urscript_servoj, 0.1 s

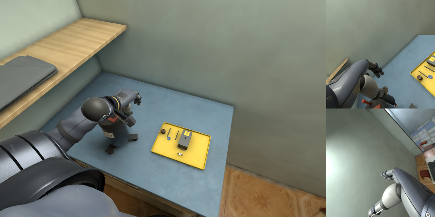R joints 31 120 19 130 -105 68 -15, 428 -343 1634, 94 33 -6, 31 -93 -20, 96, tips 15 -12 123, 21 106 124, 4 106 125, -13 107 122, -28 104 102. L joints -25 41 17 136 20 -60 24, 425 369 1093, 30 12 -95, -95 -4 -31, 34, tips 15 -22 124, 23 -72 126, 6 -71 125, -10 -41 66, -21 -39 59. Torso joints 891. Base. Head 31 50. Camera 116 39 1599, 55 33 -76, 51 -86 0
servoj([0.5448, 2.0924, 0.3384, 2.2698, -1.8352, 1.1839, -0.2650]) # right
rq_move(0) # right
set_thumb([0.015, -0.012, 0.123]) # right
set_index([0.021, 0.106, 0.124]) # right
set_middle([0.004, 0.106, 0.125]) # right
set_ring([-0.013, 0.107, 0.122]) # right
set_little([-0.028, 0.104, 0.102]) # right
servoj([-0.4446, 0.7071, 0.2885, 2.3724, 0.3537, -1.0437, 0.4102]) # left
rq_move(164) # left
set_thumb([0.015, -0.022, 0.124]) # left
set_index([0.023, -0.072, 0.126]) # left
set_middle([0.006, -0.071, 0.125]) # left
set_ring([-0.010, -0.041, 0.066]) # left
set_little([-0.021, -0.039, 0.059]) # left
set_torso([0.891])
set_base([0.000, 0.000, 0.0000])
set_head([0.5392, 0.8691])

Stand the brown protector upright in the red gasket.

servoj([0.5423, 2.0921, 0.3380, 2.2694, -1.8377, 1.1819, -0.2639]) # right
servoj([-0.3371, 0.6143, 0.1007, 2.2404, 0.2104, -0.9244, 0.3938]) # left
set_thumb([0.015, -0.023, 0.124]) # left
set_base([0.000, 0.000, -0.0005])
set_head([0.5370, 0.8686])
